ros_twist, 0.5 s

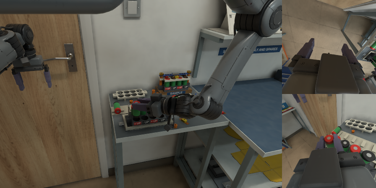R 248 -253 118, 72 64 -27, 66 -75 0, 31. L 419 146 174, 0 0 -100, 0 -100 0, 94. Base. Camera -325 -77 507, 83 -27 -49, -30 -95 2

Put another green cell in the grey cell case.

right_twist: {linear: {x: 0.000, y: -0.001, z: -0.018}, angular: {x: 0.00, y: 0.00, z: 0.01}}
right_gripper: {position: 0.000}
left_twist: {linear: {x: 0.000, y: 0.000, z: 0.000}, angular: {x: 0.00, y: 0.00, z: 0.00}}
left_gripper: {position: 0.094}
cmd_vel: {linear: {x: 0.000, y: 0.000}, angular: {z: 0.000}}
